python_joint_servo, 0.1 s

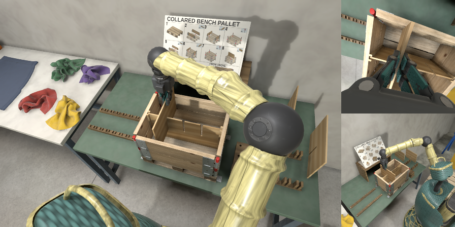R joints 139 8 60 91 -40 -76 57, 666 143 343, 0 0 -100, 10 -100 0, 6. Torso joints 460. Base. Camera 136 -205 1062, 51 33 -79, 41 -90 -11
arm.servo_j([2.424, 0.141, 1.045, 1.583, -0.701, -1.323, 0.992])
arm.gripper.move(0.006)
torso.move(0.460)
base.move(0.000, 0.000, 0.000)

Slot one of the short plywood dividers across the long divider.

arm.servo_j([2.422, 0.141, 1.044, 1.584, -0.701, -1.321, 0.992])
arm.gripper.move(0.000)
